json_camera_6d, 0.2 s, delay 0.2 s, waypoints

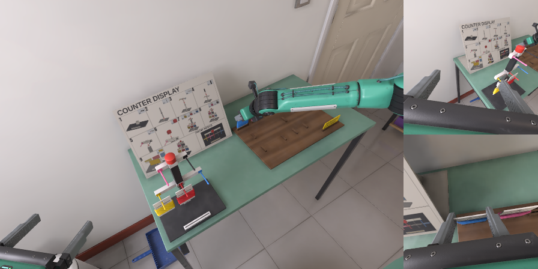R 184 -85 931, -23 13 96, 87 -42 26, 55. L -295 188 436, 12 -41 90, 99 9 -10, 110. Base. Camera 1515, -11 -67 -74
{"right": {"position": [0.184, -0.085, 0.931], "rotation": [-0.443, -0.897, 0.010, 0.866, -0.425, 0.264], "gripper": 0.055}, "left": {"position": [-0.295, 0.188, 0.436], "rotation": [0.039, -0.907, -0.420, 0.991, 0.088, -0.097], "gripper": 0.110}, "base": [0.000, 0.000, 0.000]}

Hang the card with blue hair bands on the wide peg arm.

{"right": {"position": [0.181, -0.099, 0.915], "rotation": [-0.445, -0.895, 0.013, 0.866, -0.427, 0.262], "gripper": 0.047}, "left": {"position": [-0.295, 0.188, 0.436], "rotation": [0.039, -0.907, -0.420, 0.991, 0.088, -0.097], "gripper": 0.110}, "base": [-0.001, 0.000, 0.000]}
